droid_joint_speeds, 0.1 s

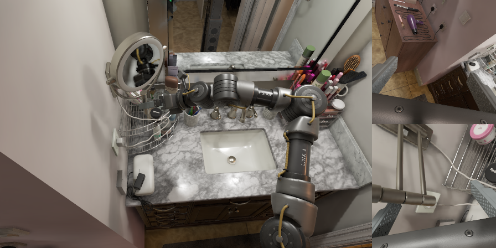R joints 55 118 -53 107 -35 -1 -25, 408 -731 1335, 80 -27 -54, -58 -56 -59, 110. L joints 41 100 16 137 -54 32 -32, 364 331 1465, 64 -59 -50, -50 -81 31, 110. Torso joints 878. Camera 356 -212 1987, -8 -55 -83, -100 7 5

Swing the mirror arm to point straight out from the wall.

[0.11, 0.10, -0.28, -0.34, 0.16, 0.36, -0.28, 0.00, -0.08, 0.05, 0.02, 0.00, 0.08, -0.03, 0.02, 0.00, 0.000]
